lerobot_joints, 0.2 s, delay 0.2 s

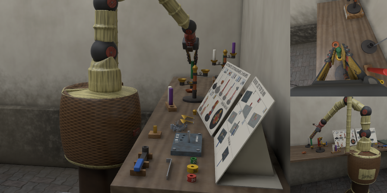R joints -63 4 45 82 59 27 94, 251 672 223, -12 64 -76, 99 17 -1, 20. Torso joints 263. Camera 945 -1457 499, -42 88 -22, 90 43 -1
{"j1.pos": -62.9, "j2.pos": 3.5, "j3.pos": 44.8, "j4.pos": 82.3, "j5.pos": 59.3, "j6.pos": 27.5, "j7.pos": 94.4, "grip.pos": 15, "t1.pos": 262.6}

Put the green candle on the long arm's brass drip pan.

{"j1.pos": -62.9, "j2.pos": 3.4, "j3.pos": 45.8, "j4.pos": 82.0, "j5.pos": 60.5, "j6.pos": 26.9, "j7.pos": 93.0, "grip.pos": 0, "t1.pos": 262.6}
